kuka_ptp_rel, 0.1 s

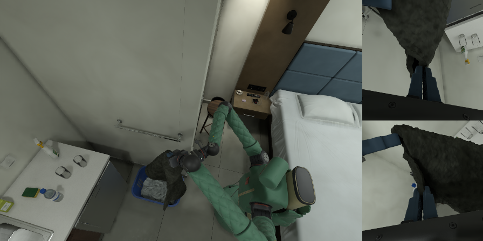R joints 125 31 -83 111 56 -51 114, 699 113 1354, 79 60 -12, 37 -62 -70, 5. L joints 164 28 -134 83 -37 54 172, 781 122 1441, 65 -38 -66, 64 75 20, 4. Torso joints 430. Camera 647 526 2362, 11 -58 -81, -97 -24 4

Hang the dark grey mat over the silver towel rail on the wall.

R: PTP_REL {A1 0.40, A2 0.14, A3 0.32, A4 -0.78, A5 3.54, A6 -0.12, A7 -0.99}
R: GRIP(0.9)
L: PTP_REL {A1 -1.48, A2 2.29, A3 2.59, A4 1.11, A5 -1.61, A6 -0.40, A7 -2.21}
L: GRIP(0.0)
